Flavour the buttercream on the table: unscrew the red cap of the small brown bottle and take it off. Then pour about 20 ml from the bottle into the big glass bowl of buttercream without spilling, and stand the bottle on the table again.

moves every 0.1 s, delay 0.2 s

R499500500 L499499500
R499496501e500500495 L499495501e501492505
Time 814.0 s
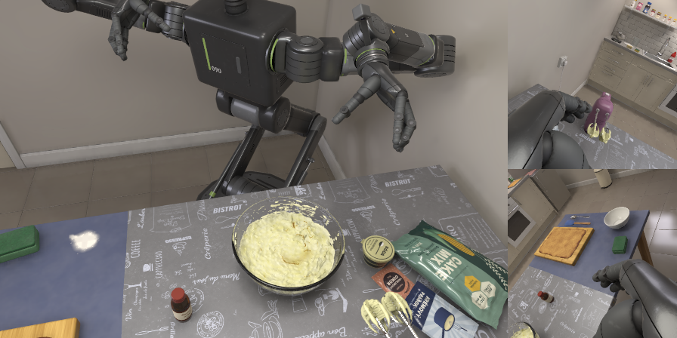C543 R437596460552550431415526454096t515488623i521606624m504606625r487607622l472604602e365592531 L551605385448551431423507564096t515512623i521394624m504394625r487393622l472396602e616616474

R500488502e501499490 L500488501e502477511
R500479502499500500500e503495487 L500479502499500500500e503465512
R500474501e504490489 L500473502e503460509
R499473500e504488492 L499472501e503460505
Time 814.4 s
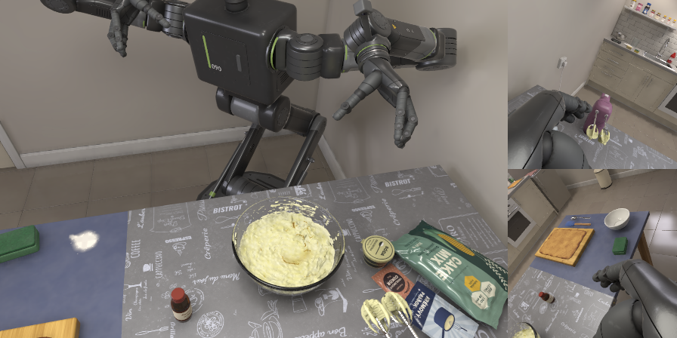C543 R437593461552550431415526454096t515488623i521606624m504606625r487607622l472604602e365592529 L552602385448551431423507563096t515512623i521394624m504394625r487393622l472396602e616612476

R498476499e504488493 L498475499e502462502
R497481498e503491496 L497481498501500500500e502466501
R497490497501500500500e502496497 L497490497e502473502
R497498498e501501497 Le500485501
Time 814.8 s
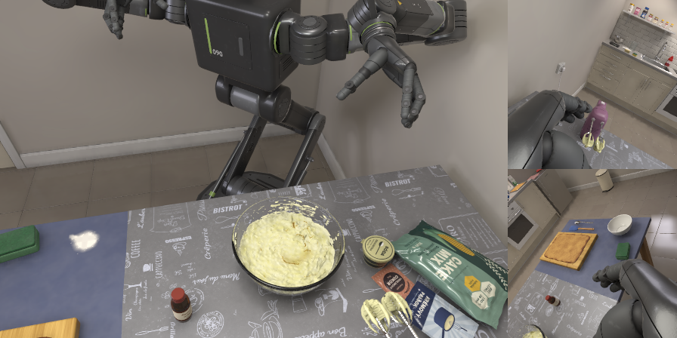C543 R437583461552549430415526454096t515488623i521606624m504606625r487607622l472604602e367587526 L552591386448550431423507564096t515512623i521394624m504394625r487393622l472396602e617596478

R498501499
hold
hold
hold
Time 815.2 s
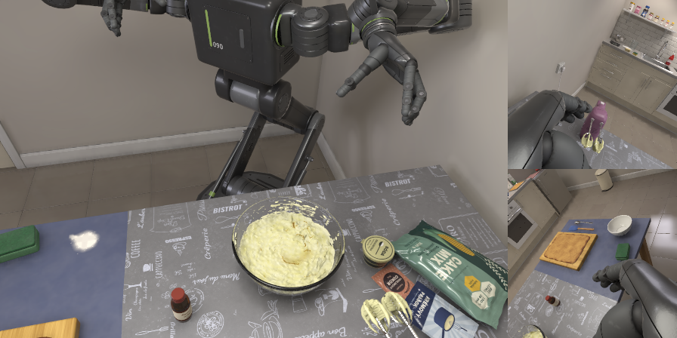C543 R437582461552550431415526454096t515488623i521606624m504606625r487607622l472604602e367587524 L551590385448551432423507564096t515512623i521394624m504394625r487393622l472396602e618589479

R499499500500500499500
Lr500503501
Li501500500m501500500r500525500l501510505
Li502500500m502500500r501555484l504540505
Li502500500r502558458l507562483
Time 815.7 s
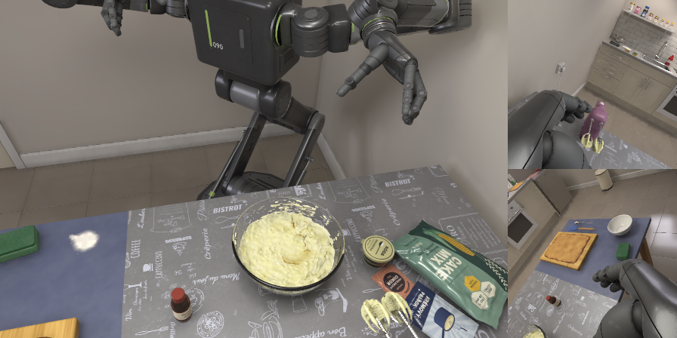C543 R437581461553550431415526454096t515488623i521606624m504606625r487607622l472604602e367587524 L551590385448551431423507564096t515512623i521394624m504394625r487393622l472396602e618589479

R498500500 Lr502536448l506550456
Lr501511463l503522457
Lr501501485l500501478
Lr501500496l500500494
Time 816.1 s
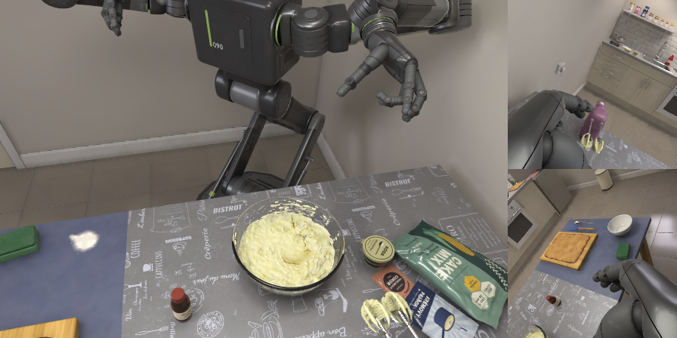C543 R437581461553550431415527454096t515488623i521606624m504606625r487607622l472604602e367587524 L551590385448551431423507564096t515512623i523395624m506394625r489459582l478459586e618589479

Ll501500498
Rr500498500 Lr500500499l501500498
Ri501500500m501500500r500475500l501490505
Ri502500500m502500500r501445484l504460505 Ll500500498
Ri502500500r502442458l507438483
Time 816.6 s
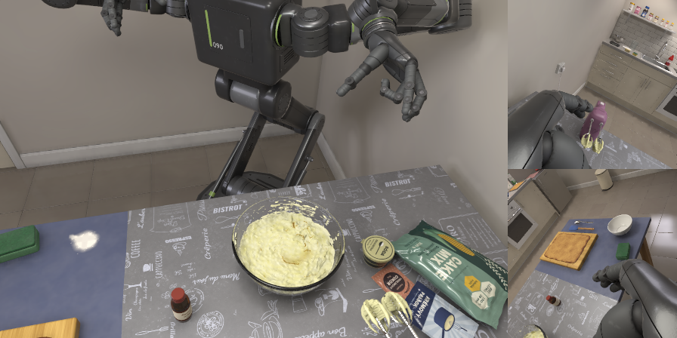C543 R437581461553550431415527454096t515488623i521606624m504606625r487606622l472604602e367587524 L551590385448551431423507564096t515512623i523394624m506394625r490460566l479461562e618589479

Rr502464448l506450456
Rr501489463l503478457
Rr501499485l500499478
Rl500500494
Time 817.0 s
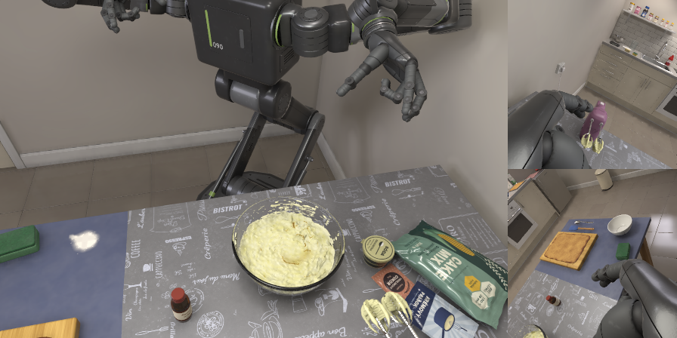C543 R437581461553550431415527454096t515488623i523605624m506606625r489541582l478541586e367587524 L551590385448551431423507564096t515512623i523394624m506394625r490460566l479461560e618589479

Rr500500499l501500498
Rl501500498 L498499499500500499500
L497499496
Rl500500498 L495499493499501499500
L493499490499501499500
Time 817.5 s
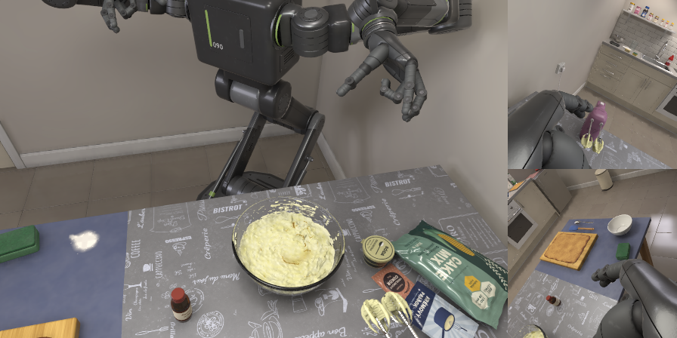C543 R437581461553550431415527454096t515488623i523606624m506606625r490540567l479538562e367587524 L551590385448551431423507564096t515512623i523394624m506394625r490460566l479461560e618589478

L491499487499501498500
L489499483499501498500e497503474
L486500480498501498500e496505469
L484501478498502498500e494506467
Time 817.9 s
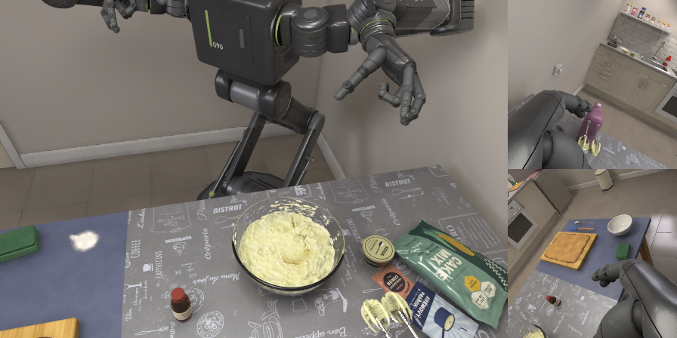C543 R437581461553550431415527454096t515488623i523606624m506606625r490540566l479539560e367587524 L549589382448551431424509564096t515512623i523394624m506394625r490460566l479461560e617588473

L481502476498502497500
L479504474498502497500
L476506472498501498500
L473508471497501499500
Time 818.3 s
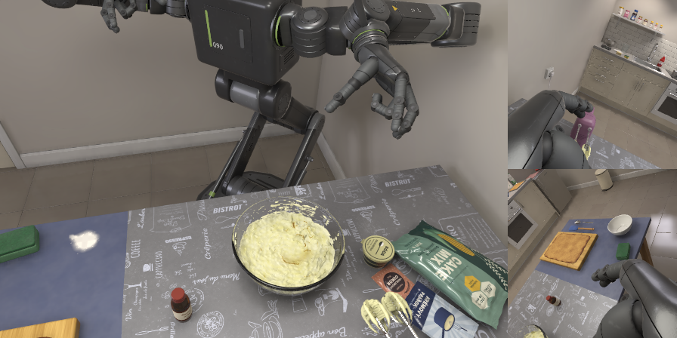C543 R437581461553550431415527454096t515488623i523606624m506606625r490540566l479539560e367587524 L544590373448551432426513566096t515512623i523394624m506394625r490460566l479461560e615591460

L470511470
L467515470498501499500
L464520471
L462524473
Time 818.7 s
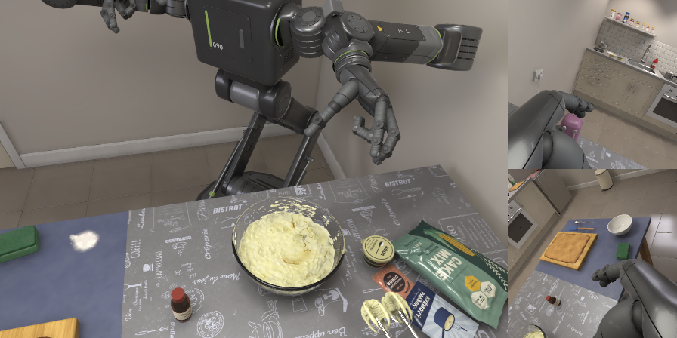C543 R437581460553550431415527455096t515488623i523606624m506606625r490540566l479539560e367587524 L533594361448550431427516567096t515512623i523394624m506394625r490460566l479461560e608596443

L460527476499499501500
L459530479e463536466
L457535483500498501500e458541469
L457538486502497501500e455543474
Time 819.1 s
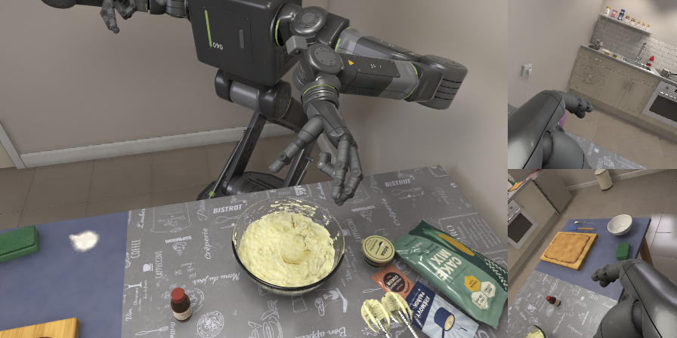C543 R437581460552550431415527455096t515488623i523606624m506606625r490540566l479539560e367587524 L518603349447549431428517567096t515512623i523394624m506394625r490460566l479461560e596607425

L456541491502497501500e453543480
L456544496502497501500e452544487
L456546501503496501500e451545493
L457545505503495502500e450545498
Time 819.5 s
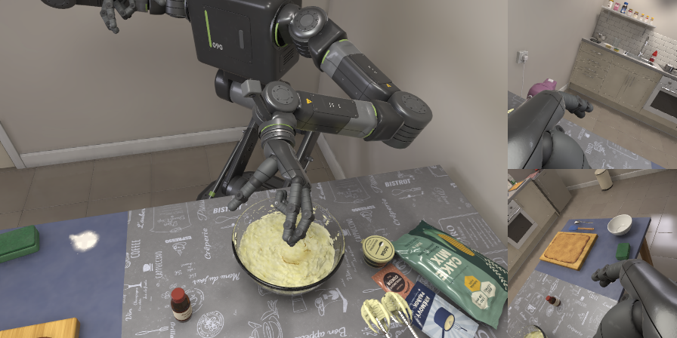C543 R437581460553550431415527455096t515488623i523606624m506606625r490540566l479539560e367587524 L501619343449550430426515565096t515512623i523394624m506394625r490460566l479461560e578624415

L461540507502494503500e451543504
R500499501 L466536506500492505500e453540509
L472530504498489506500e453537513
L477527504497487507500e455534517
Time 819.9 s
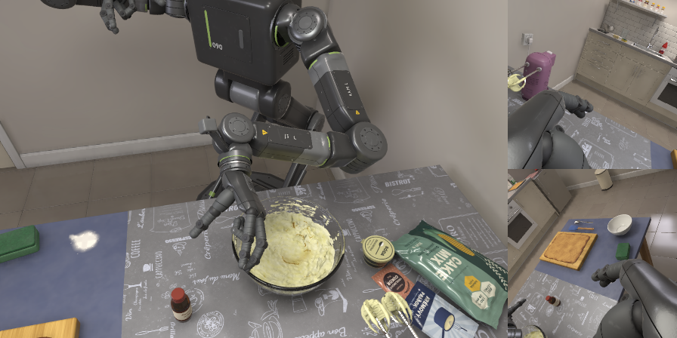C543 R437582460553550431415527455096t515488623i523606624m506606625r490540566l479539560e367587524 L484637344452552429421511561096t515512623i523394624m506394625r490460566l479461560e558642414

L480524506496487507500e457530520
L482524509496488506500e461527522
L484524511497489505500e463524523
L485523513497490504500e466520523
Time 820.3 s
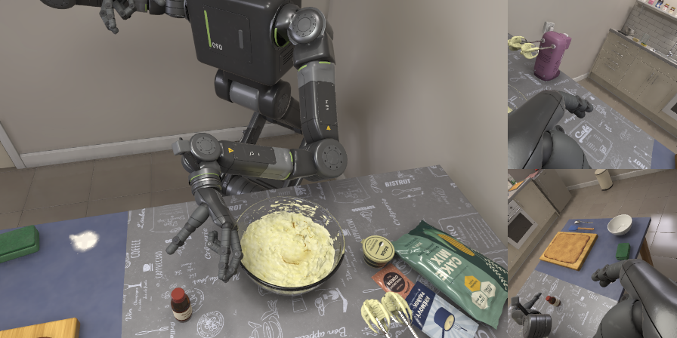C543 R437581460553550431415527455096t515488623i523606624m506606625r490540566l479539560e367587524 L474649345460545420412504547096t515512623i523394624m506394625r490460566l479461560e539656420

L486521515498491503500e469516523
L488518516498492502500e473513522
L489516515498493501500e476511520
L490514514499494501500e479509518
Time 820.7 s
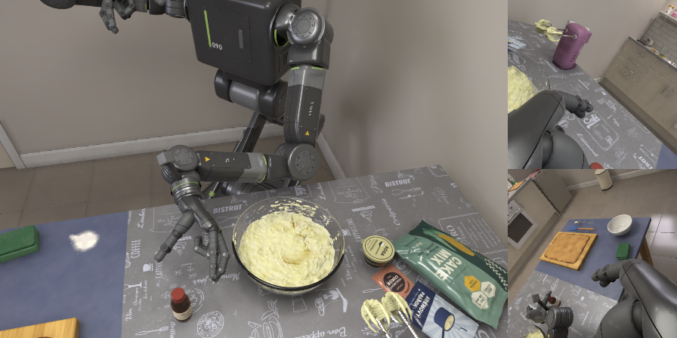C543 R437581460553550431415527454096t515488623i523606624m506606625r490540566l479539560e367587524 L468659350470540414406501533096t515512623i523394624m506394625r490460566l479461560e526664430

L492511513499495501500e483507515
L494508511e487505512
L496506508499498500500e491503509
L498503505e494502506
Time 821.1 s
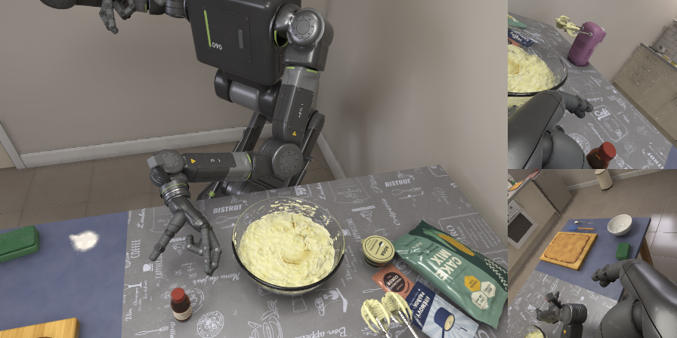C543 R436582460553549431415527455096t515488623i523606624m506606625r490540566l479539560e367587524 L464665356477538410403500525096t515512623i523394624m506394625r490460566l479461560e517668437

L500501502500499500500
hold
hold
hold
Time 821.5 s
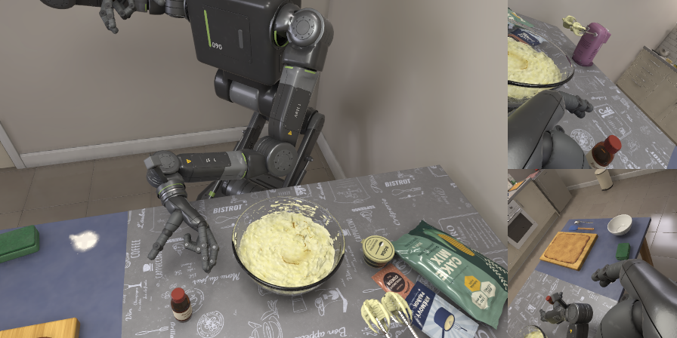C543 R436581460553549431415527454096t515488623i523606624m506606625r490540566l479539560e367587524 L462667358479538410403500523096t515512623i523394624m506394625r490460566l479461560e515669440

hold
L501498501
L502497501
hold
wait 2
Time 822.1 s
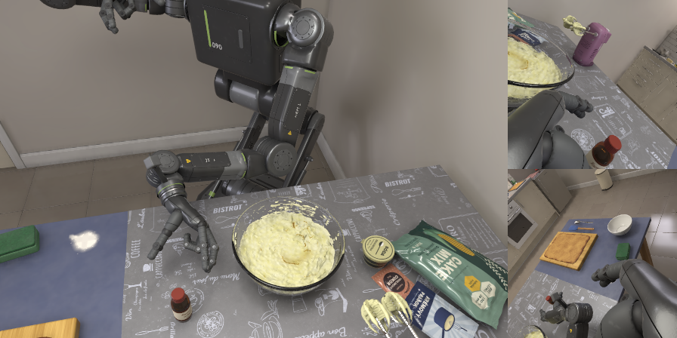C543 R436581460553549431415527454096t515488623i523606624m506606625r490540566l479539560e367587524 L462666358479538410403500523096t515512623i523394624m506394625r490460566l479461560e515669440

L501500500t500496501i500507501m500504500
L501501500t500491501i500513501m500509500
L502503500t500489501i501514501m500512500
L503505499t500487500i501511500m500512500
L503506498t500488500i500504500m500512500
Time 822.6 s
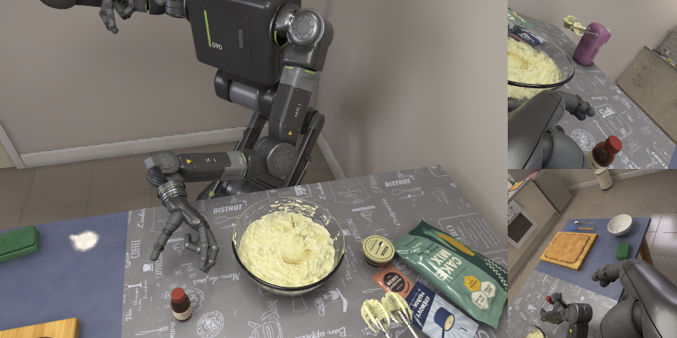C543 R436581460553549431415527454096t515488623i523606624m506606625r490540566l479539560e367587524 L463667358479538410403500523088t515505624i523405626m506400625r490460566l479461560e515669440

L503507498t500495500i500504500m500505500
L503508498t500495500i500504500m500505500
L504508498t500495500i500502500m500501500l500500499
L504508497t500486499i499505500m500506499r500500498l500500498
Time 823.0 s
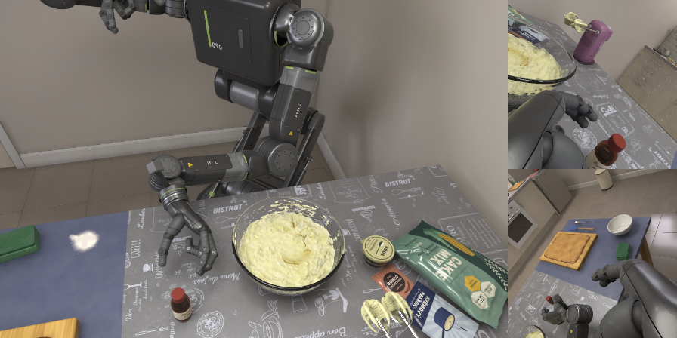C543 R436581460553549431415527454096t515488623i523606624m506606625r490540566l479539560e367587524 L463670357479538410403500523066t515494624i524413626m506412625r490460566l479461560e515670441

L504508498t500497500i500501500m500502500r499500500l500500499
L504507498t500503500r500500501
L503507498r500500501l500500501
L503507498
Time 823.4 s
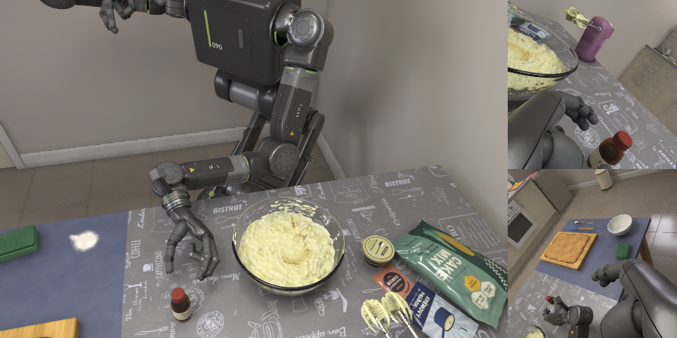C543 R436581460553549431415527454096t515488623i523606624m506606625r490540566l479539560e367587524 L464674356479538410403500523054t515485624i524417626m506417625r490460565l479461559e516670441

L503507498
L503507497
L503507496t500496500i500503500m501503500
L502508492i500501500m500501500
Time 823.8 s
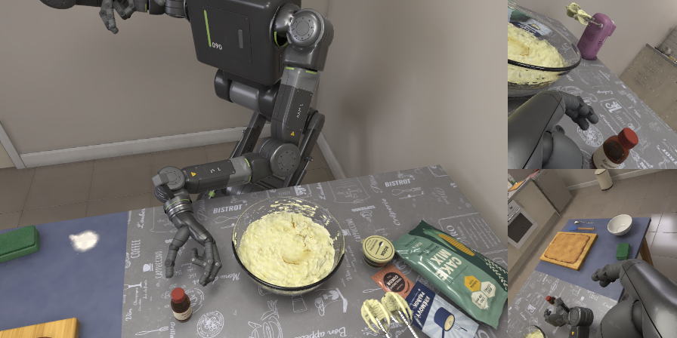C543 R436581460553549431415527454096t515488623i523606624m506606625r490540566l479539560e367587524 L465677355479538410403500523059t515490624i524416626m506416625r490460566l478461560e517671441

L500508489t500487499i499506499m500506499r500500498l501499498
L498507485t500499500i500501500m500501500r500499500l501500500
L497507483t500490499i500506500m500506499r500500499l500500499
L497506483t500504500i501500500m500500501r500500501l500500501
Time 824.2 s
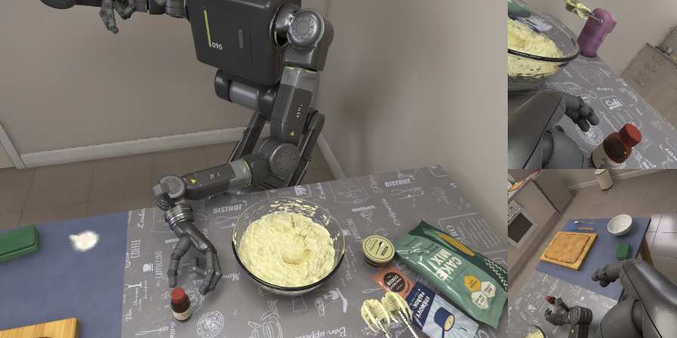C543 R437581460553549431415527454096t515488623i523606624m506606625r490540566l479539560e367587524 L465681351479537410403500523047t515482624i523420625m506420625r490460565l479461559e516670441

L497505485
L498503489t500506501i500498500
L499502493
hold
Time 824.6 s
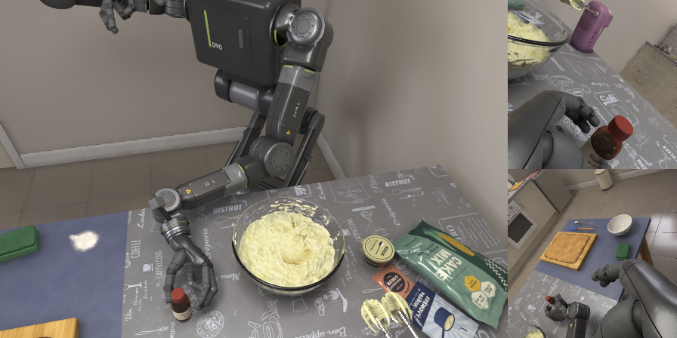C543 R436581460553549431415527455096t515488623i523606624m506606625r490540566l479539560e367587524 L464683344479538410403500523047t515483624i524421625m506421626r490460566l479461559e513667438

hold
L501499500
Lt500494500i500505500m500506500
hold
Lt500494500i500505500m500506500
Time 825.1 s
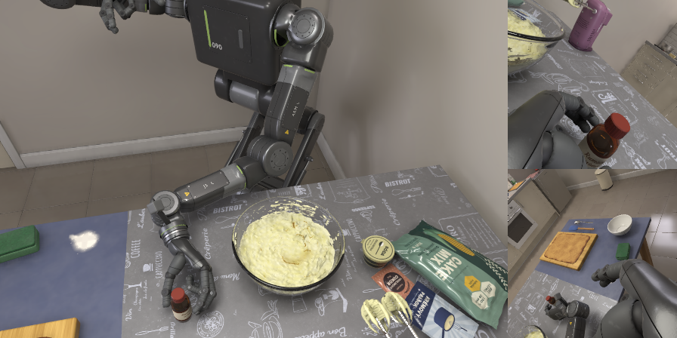C543 R437581460553549431415527454096t515488623i523606624m506606625r490540566l479539560e367587524 L463684343479538410403500523050t515486625i524420625m506421626r490460566l479461560e511666437

Lt500495500i500505500m500506500
L501499501t500495500i500505500m500506500
Lt500500499i500505500m500506499
Li500505500m500501499
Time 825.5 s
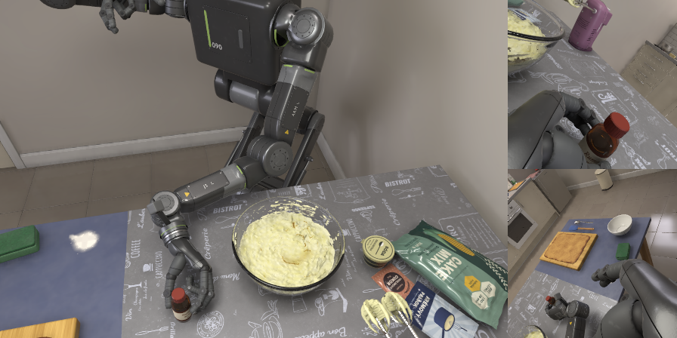C543 R436581460553549431415527454096t515488623i523606624m506606625r490540566l479539560e367587524 L463684342479538410403500523037t515480625i524427625m506428626r490460566l479461560e511666437

Li500505500
Lt500499500i500503500
Lt501489499i499504499m500506499r500500499l500500499
Lt502478495i498509497m500511496r500500497l500500497
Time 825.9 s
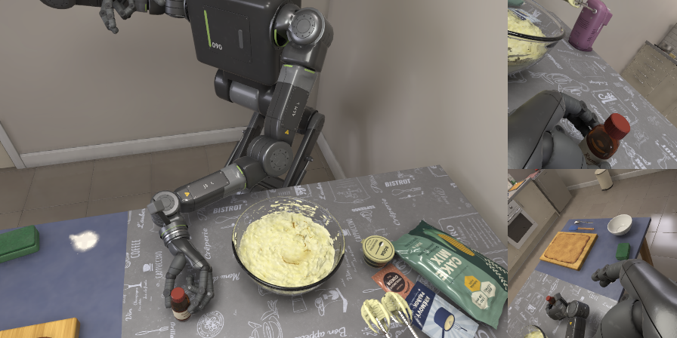C543 R437581460553549431415527454096t515488623i523606624m506606625r490540566l479539560e367587524 L464684342479538410403500523035t515481624i524432626m506430625r490460566l479461560e511666437

Lt502470492i498513496m500514495l501500497
Lr500500497
Li499514496m499514495r500500497l501499498
Lm499515495l501500498
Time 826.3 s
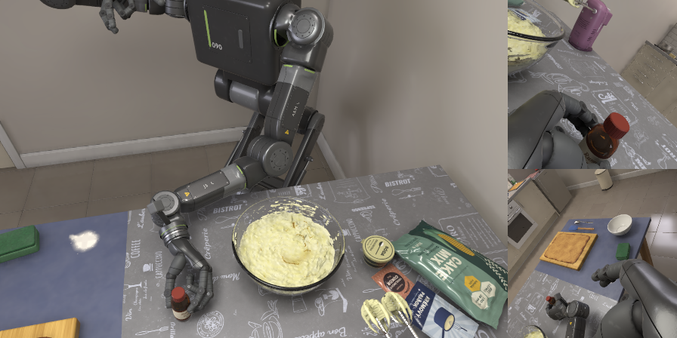C543 R436581460553549431415527454096t515488623i523606624m506606625r490540566l479539560e367587524 L464684342479538410403500523031t515479624i523433625m506432625r490460564l478461558e511666437

Lt502472491r500500497l500500498
Lm499514495l500500498
L501498500r500499497l500500498
R501501498504502497500 L501495500
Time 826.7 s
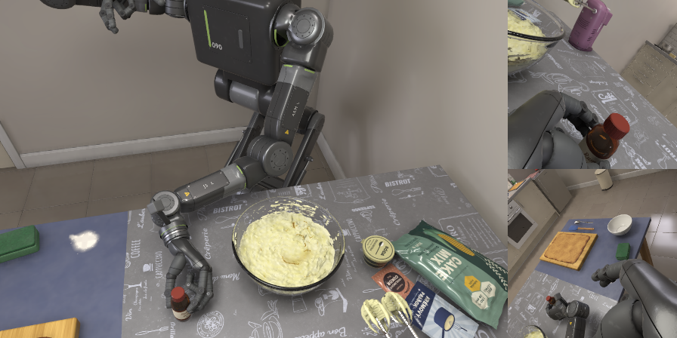C543 R436581460553549431415527454096t515488623i523606624m506606625r490540566l479539560e367587524 L463684343479538410403500523031t515478624i524433625m506432625r490460561l479460555e511666437

R501504495509505493500t500503501i500494501m500497500e503492495 L501489501r500499498l500499498e500500499
R501509489518511484500t500508501i500489501m500492500e506483495 L499480504499501499500e505499496
R501512485525516477500t500512501i501486501m500488500e509482489 L498474509498503498500
R501515481531520473500t500511500i501488500m500488500e510482486 L494472518497506497500t503472492r499499499l500499499
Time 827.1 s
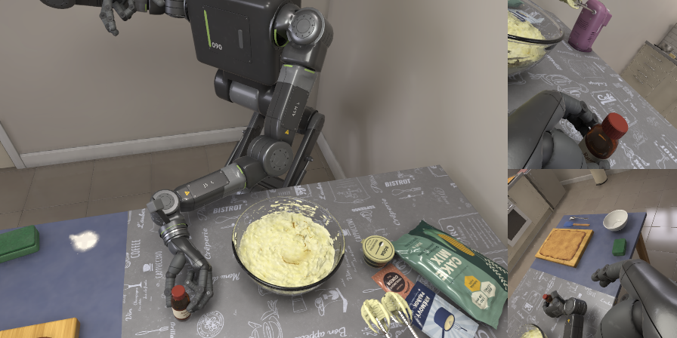C543 R436583459553551432415533459096t515488623i523604625m506606625r490540566l479539560e368586523 L463682343479538410403500523030t515478624i524433625m506432625r490459558l479460552e511666437

R500517480534522472500t500512500i500489500m500488500e510488482 L490475528496509496500
R499518478536525472500t500512500i500489500m500488500e512492477 L487479538495511494500
R499518478537528472500t500514500i500489500m500488500e512494477 L484481544494513492500r500499499
R499519477537529475500t500511500i500495500m500489500e513497475 L483484549494514491500
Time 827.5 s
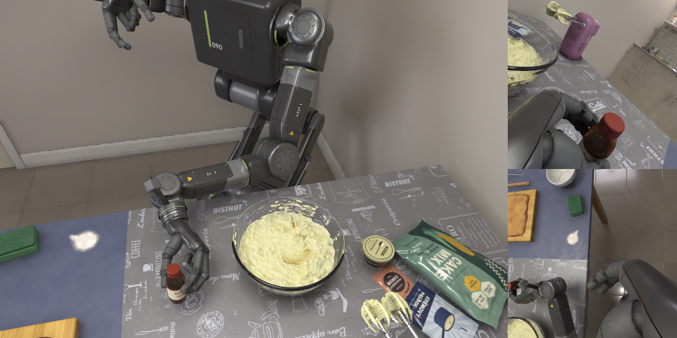C543 R436589452556557440429571502071t515503624i524587626m506591625r490540566l479539560e371579518 L461672349474536410405505530030t515478624i524434625m506432625r490458556l478459551e516668437

R499517478536529477500t500503500i500496500m500495500 L482482550493515491500
R499518478536531479500t500502500m500496500 L482482549493515492500
R498520478536535480500i500497500l500500499 L483484547493515492500
R499519478535536482500t500512499i499494499m500494499r500500498l500501498 L483483547493515492500e512505504
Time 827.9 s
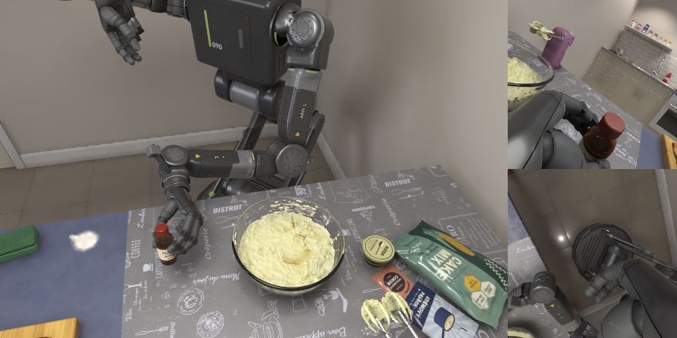C543 R436596444556565448465575556046t515516624i524577626m506578625r490540566l479539560e376578507 L454666366462533413412517545030t515478624i524434625m506432625r490457556l478459551e523673443

R499518478533536483500t500501500i500499500m500499500r501500500l500500499 L483483546494514492500e509504502
R500518478532539484500t500499500i500502500m501501500r500500501 L484484544494513492500e506503502
R499518478531541486500r500500501 L486486539495512493500e504502502
R499518479530543487500m500501500 L489489530496510495500
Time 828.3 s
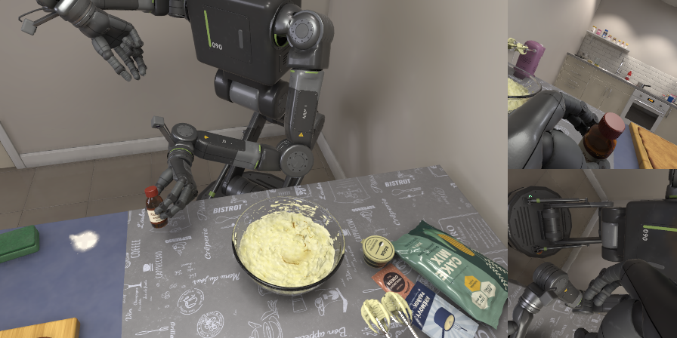C543 R435604435553573457519539590036t515522624i523572625m506573625r490540565l478539559e381584498 L447659386448530420426531560030t515478624i524434625m506432625r490457556l478459551e528675445

R499518480527542488500 L494492518497506497500
R499519479525544489500 L497496508
R500519478524547489500
R500518479521548489500
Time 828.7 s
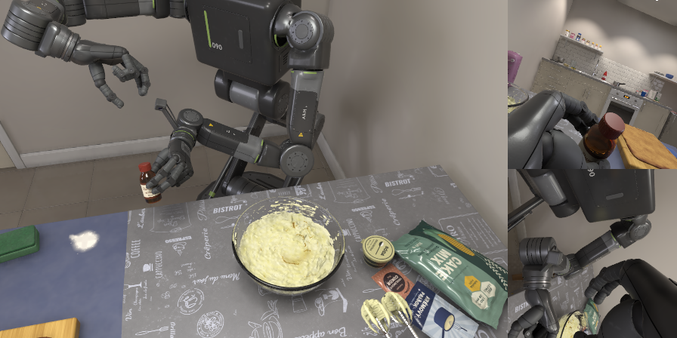C543 R434614425544582463576488564042t515518624i524575625m506575625r490540566l478539559e380591497 L441654401439531427440542568030t515478624i524434625m506432625r490457556l478459551e529676446

R500517481518547490500
R499516482515544491500
R500514484513541493500
R500509488509530495500
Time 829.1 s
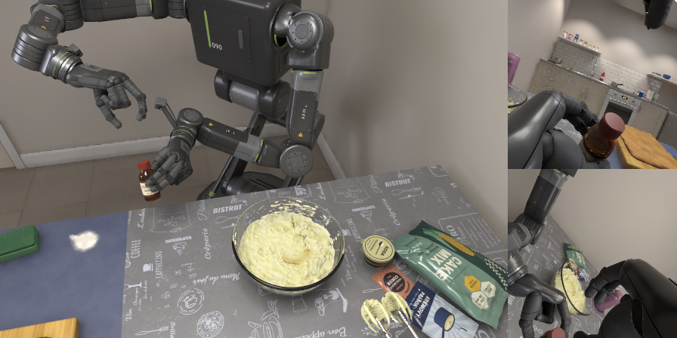C543 R433622416533588465593464497042t515518624i524575625m506575625r490540566l478539559e375594504 L441654401439530427440542568030t515478624i524434625m506432625r490457556l478459551e529676446

R501504494505518497500
R501501498
R501499500500502500500
hold
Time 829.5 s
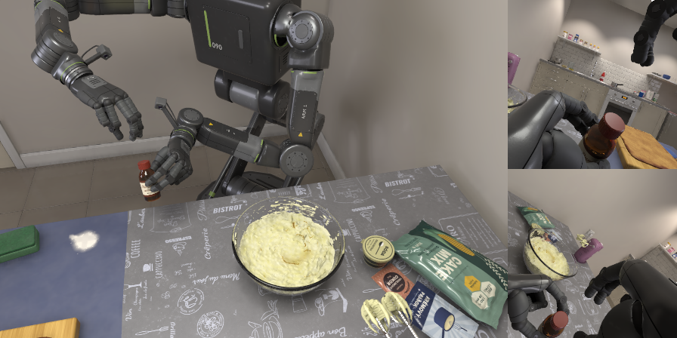C543 R432627411526590466580460455042t515518624i524575625m506575625r490540566l478539559e373590508 L441654401439530427440542568030t515478624i524434625m506432625r490457556l478459551e529676446

R501499501
hold
hold
hold
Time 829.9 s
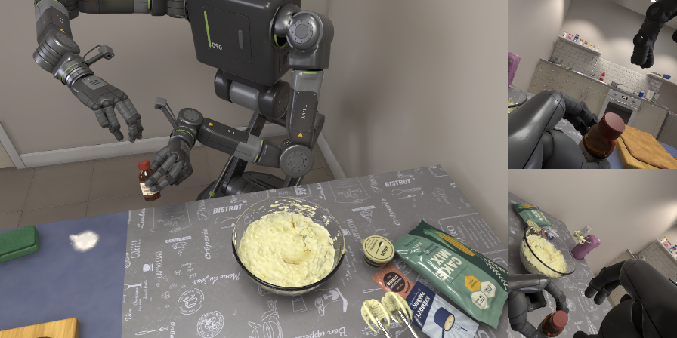C543 R432627410525591466578460451042t515518624i524575625m506575625r490540566l478539559e373589508 L441654401439530427440542568030t515478624i524434625m506432625r490457556l478459551e529676446

R502498501
hold
hold
hold
